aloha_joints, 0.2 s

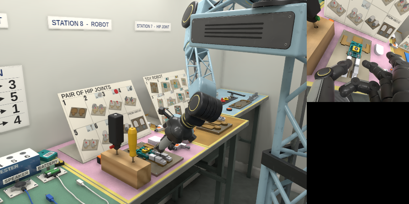R joints 9 96 22 137 -2 -94 31, 422 175 89, 69 19 -70, 53 -80 30, 27, tips 0 -28 176, 30 90 178, 0 22 178, -30 -25 119. Torso joints 820. Camera -384 599 510, 87 -42 -27, -43 -90 1
[0.152, 1.677, 0.390, 2.396, -0.029, -1.633, 0.538, 0.18, 0.000, -0.028, 0.176, 0.030, 0.090, 0.178, 0.000, 0.022, 0.178, -0.030, -0.025, 0.119, 0.820]

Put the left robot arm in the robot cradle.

[0.167, 1.589, 0.273, 2.406, -0.221, -1.478, 0.547, 0.18, 0.000, -0.029, 0.176, 0.030, 0.090, 0.178, 0.000, 0.022, 0.178, -0.030, -0.025, 0.119, 0.820]
